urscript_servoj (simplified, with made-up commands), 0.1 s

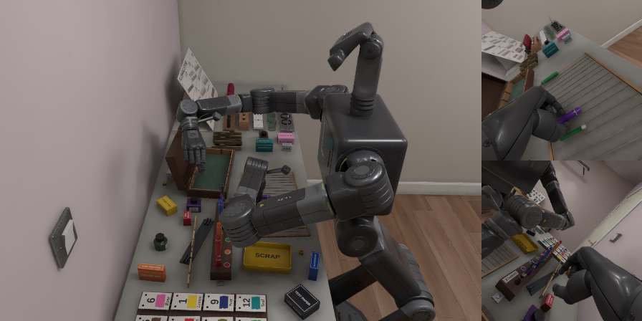R joints 66 44 -64 78 132 -80 -81, 456 -142 173, -12 41 -90, -25 87 43, 11, tips 15 28 124, 15 65 126, 6 43 74, -10 40 66, -21 39 60. L joints 66 0 -99 98 55 -49 20, 252 -204 21, -7 0 -100, -7 100 0, 7, tips 15 -31 124, 15 -62 126, 6 -44 74, -10 -40 66, -21 -39 60. Torso joints 313. Base. Camera 310 999 980, 1 -83 -56, -100 -2 2
right: servoj([1.1547, 0.7706, -1.1204, 1.3628, 2.3037, -1.3933, -1.4140])
right: rq_move(226)
right: set_thumb([0.015, 0.028, 0.124])
right: set_index([0.015, 0.065, 0.126])
right: set_middle([0.006, 0.043, 0.074])
right: set_ring([-0.010, 0.040, 0.066])
right: set_little([-0.021, 0.039, 0.060])
left: servoj([1.1504, -0.0019, -1.7284, 1.7052, 0.9667, -0.8524, 0.3439])
left: rq_move(237)
left: set_thumb([0.015, -0.031, 0.124])
left: set_index([0.015, -0.062, 0.126])
left: set_middle([0.006, -0.044, 0.074])
left: set_ring([-0.010, -0.040, 0.066])
left: set_little([-0.021, -0.039, 0.060])
set_torso([0.313])
set_base([0.000, 0.000, 0.0000])

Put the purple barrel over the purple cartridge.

right: rq_move(225)
right: set_thumb([0.015, 0.029, 0.124])
right: set_middle([0.006, 0.043, 0.075])
right: set_ring([-0.010, 0.041, 0.066])
left: servoj([1.1510, -0.0013, -1.7276, 1.7062, 0.9673, -0.8528, 0.3438])
left: rq_move(248)
left: set_thumb([0.015, -0.036, 0.124])
left: set_index([0.016, -0.057, 0.126])
left: set_ring([-0.009, -0.041, 0.066])
